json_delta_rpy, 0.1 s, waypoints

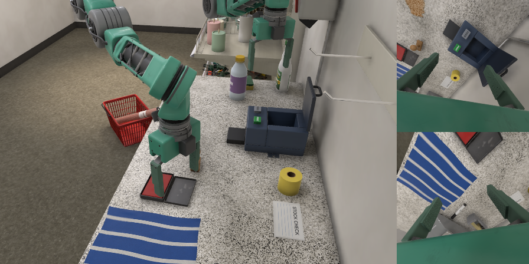R 512 -59 185, 0 0 -100, -61 79 0, 104. L 179 277 298, 0 0 -100, 0 100 0, 104. Base. Camera 1077 -120 705, -81 16 -57, 19 98 0

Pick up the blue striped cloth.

{"right": {"position": {"x": 13.9, "y": -33.3, "z": -40.0}, "rotation": {"roll": 0.0, "pitch": 0.0, "yaw": 7.5}, "grip": 0.89}, "left": {"position": {"x": 0.1, "y": 0.0, "z": 0.0}}, "base": {"forward": 0.0, "left": -0.3, "turn_left": 0.0}}
